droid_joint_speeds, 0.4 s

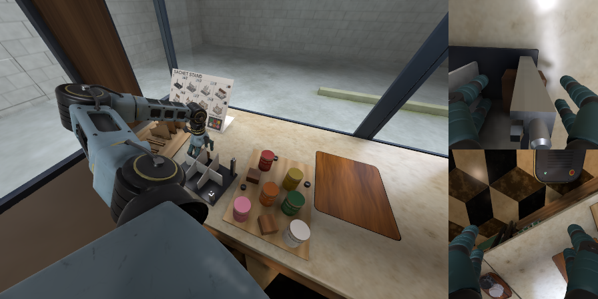R joints 9 121 16 117 -51 96 121, 342 -328 334, 0 0 -100, 0 100 0, 112, tips 19 -66 131, 19 66 131, -19 66 131, -19 -66 131. L joints 60 110 -84 109 -88 66 21, 293 534 45, 0 0 -100, 93 36 0, 93, tips 19 56 131, 19 -53 131, -19 -54 132, -19 54 132. Torso joints 626. Base. Head 55 45. Camera 98 67 569, 40 58 -71, 82 -57 0

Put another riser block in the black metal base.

[0.00, 0.00, 0.00, 0.00, 0.00, 0.00, 0.00, 0.00, 0.000, 0.000, 0.000, 0.000, 0.000, 0.000, 0.000, 0.000, 0.000, 0.000, 0.000, 0.000, 0.02, 0.02, 0.08, 0.02, 0.01, 0.08, -0.04, 0.11, 0.000, 0.000, 0.000, 0.000, 0.000, 0.000, 0.000, 0.000, 0.000, 0.000, 0.000, 0.000, 0.000, 0.000, 0.000, 0.000, 0.00, 0.00]
